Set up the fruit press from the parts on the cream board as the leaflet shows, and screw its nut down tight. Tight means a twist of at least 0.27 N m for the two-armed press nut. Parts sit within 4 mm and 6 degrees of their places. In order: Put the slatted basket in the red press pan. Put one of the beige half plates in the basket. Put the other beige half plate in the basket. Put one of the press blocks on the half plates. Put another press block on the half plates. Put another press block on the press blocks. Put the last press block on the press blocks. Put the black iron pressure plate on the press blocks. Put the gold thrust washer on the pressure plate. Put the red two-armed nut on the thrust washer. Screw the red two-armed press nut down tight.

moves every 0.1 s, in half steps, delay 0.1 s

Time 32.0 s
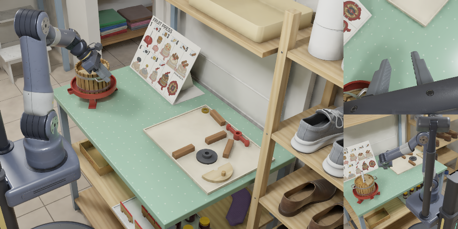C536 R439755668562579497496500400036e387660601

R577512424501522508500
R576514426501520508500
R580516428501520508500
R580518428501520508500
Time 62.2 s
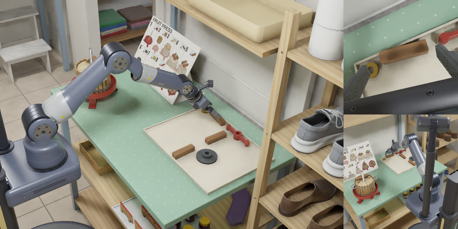C536 R550793666559576528543500410110e452701618

R525532511
R517522506
R508510503
R502504500502500498460
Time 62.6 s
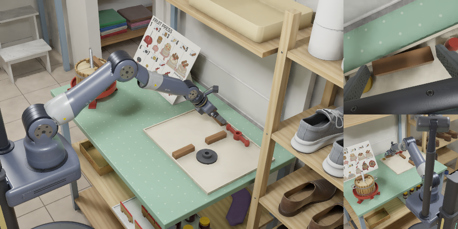C536 R556801668559576527543499410110e457710621

R500500500502500498460
R500500498500500500460
R500500500500500500490
R500500500500500500490
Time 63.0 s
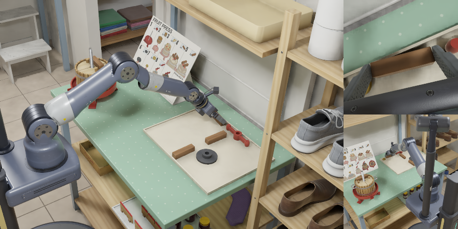C536 R556802668559575528543500410099e457711621

R498500500500500500490
hold
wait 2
R496478498
R492458499
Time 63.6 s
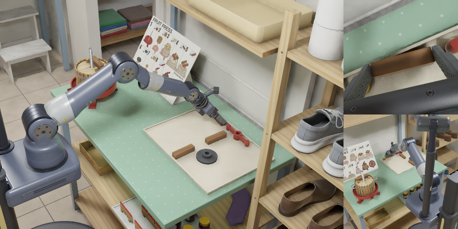C536 R556802668559575528543500410099e457711621

R472440497
R448434496
R428434498
R416442499
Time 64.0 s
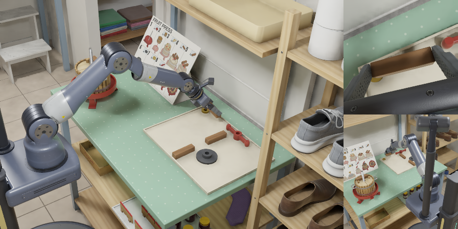C536 R548789668560575528543500410099e452700619

R408448498500498500500
R401452499500496502500
R399456501500496502500
R399460503
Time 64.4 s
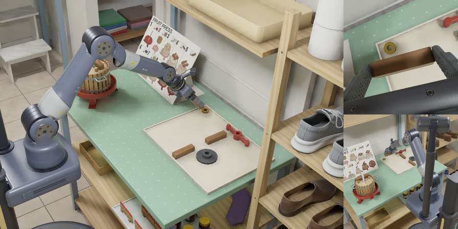C536 R528778668559575529544500410099e437684617

R399464503500498500500
R397466503
R397466505500498502500
R399468507500496502500
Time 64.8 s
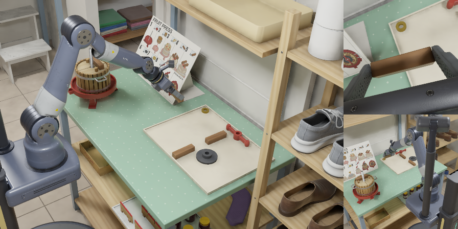C536 R506770669559575529545499411099e421672613

R396470509
R394470511
R394470513502498502500
R396474515502496502500
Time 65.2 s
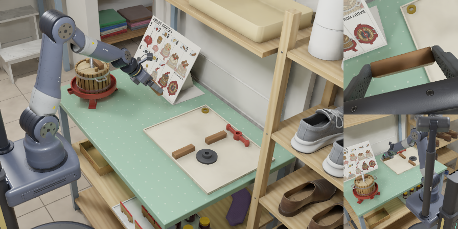C536 R483763671558575530547499412099e406665607

R398476515
R396476517500498500500
R397476521500496500500
R397476525
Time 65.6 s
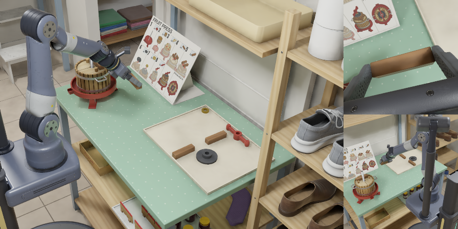C536 R458757675558575532549499413099e390660598

R397480527500498502500
R396482531500498502500
R400484535500498502500
R401484542
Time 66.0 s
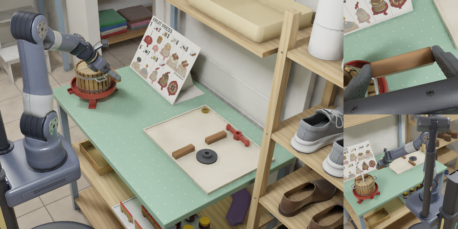C536 R438753680557575533550499414099e386660595

R404488548502496502500
R408494554
R413500563500498502500
R420504574500498502500
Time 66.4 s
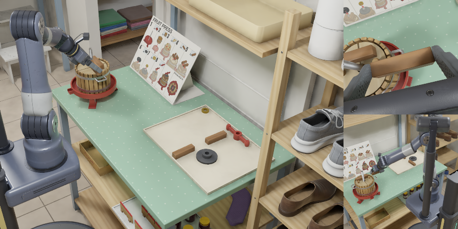C536 R418751691557575534552500414099e383660599

R437512582
R453520581500498500500
R473522567
R487516549502498500500
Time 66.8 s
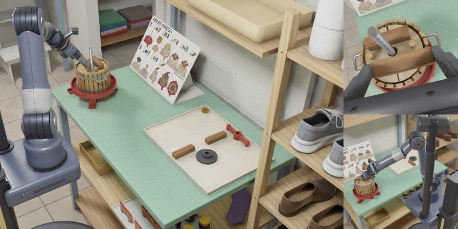C536 R405755708556576534552499415099e380664615

R495508524
hold
R500498498
hold
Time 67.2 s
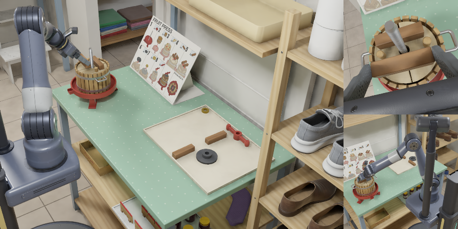C536 R404756713556575535553500415099e379666621

hold
hold
R502498498
R504498496
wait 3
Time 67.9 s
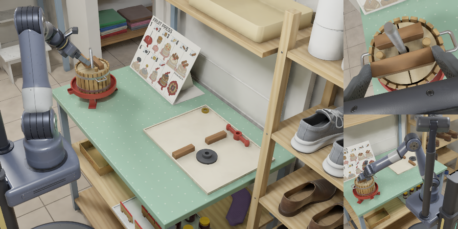C536 R404756713556575535553500415099e379666621

R506510499500500498500
R510520501503500494500
R508524501
R504522498
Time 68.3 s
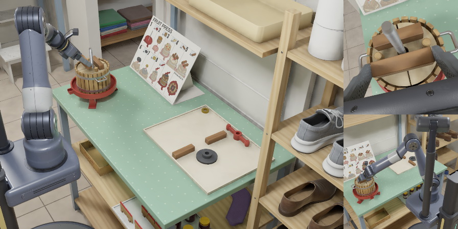C536 R405759713557574535553499415099e379667623

R502520496500500498500
R502516496
R500508498
hold
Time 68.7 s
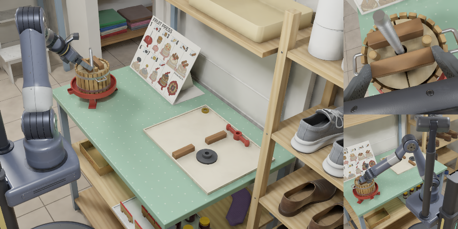C536 R406763713559573535553499415099e379668625

hold
R500498498500500500500
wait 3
R502500498500500500511
hold
